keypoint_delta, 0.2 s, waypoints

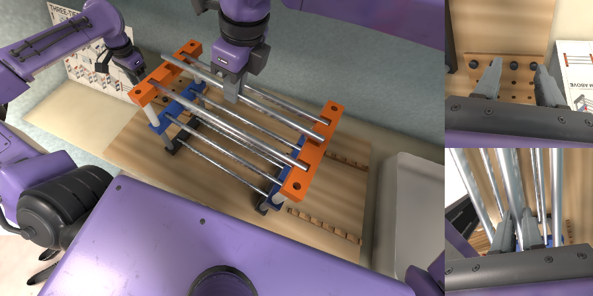R 24 281 269, -3 100 2, 56 0 83, 15. L -291 459 479, 0 100 0, -83 0 55, 49. Base. Head 20 64. Camera 634, 0 90 44, 100 0 0

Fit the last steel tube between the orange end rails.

R502502499506500515489500490 L500500500 B500500500
